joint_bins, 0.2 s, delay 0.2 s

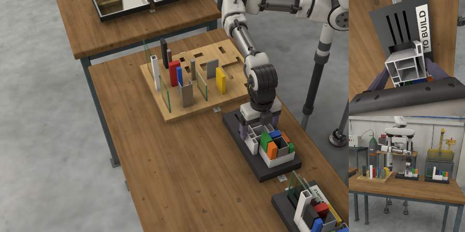R joints 38 98 -91 115 97 -86 -6, 658 150 55, 0 0 -100, -99 13 0, 91. Torso joints 628. Base. Camera 1192 811 1071, -25 -62 -74, -89 45 -8

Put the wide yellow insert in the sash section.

131 136 135 127 139 125 124 119 127 128 128 128
